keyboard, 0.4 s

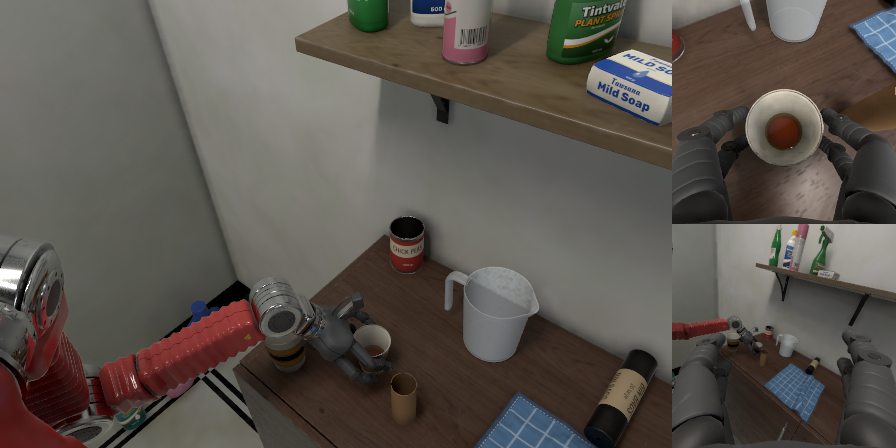R 15 417 -24, 16 7 98, 96 -25 -14, 126, tips 18 -74 147, 18 74 147, -18 74 147, -18 -74 147. L -8 809 552, 61 78 16, 25 0 -97, 79, tips 18 48 146, 18 -47 147, -18 -47 147, -18 47 146. Camera 1721, -6 66 74, 100 9 0

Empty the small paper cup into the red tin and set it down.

L> a1 r1
